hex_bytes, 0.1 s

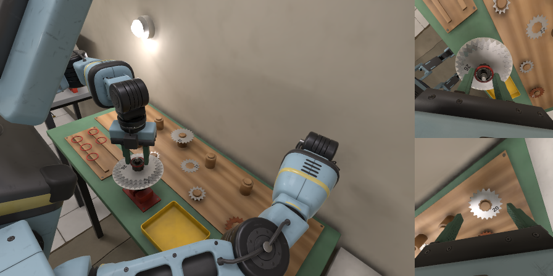R 303 560 432, -1 100 0, 45 1 -89, 99. L -155 493 494, 1 100 -1, 100 -1 3, 41. Base. Camera 652, 6 62 78, 100 -10 0

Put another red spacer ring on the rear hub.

8008008008008008001987FD7FF81C800800800BE2800800800
